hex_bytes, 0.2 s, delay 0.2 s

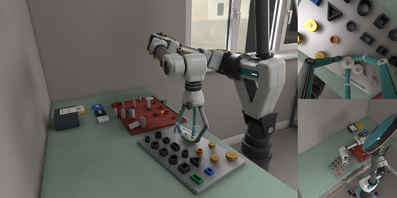R 151 425 692, 1 100 0, -63 1 77, 33, tips 0 -22 199, 20 12 199, -21 12 199. Base. Camera 1301, -2 34 94, 100 5 0

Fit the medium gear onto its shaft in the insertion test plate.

7FC801806800800800E3F8007C281685982F8247A6833827800800800
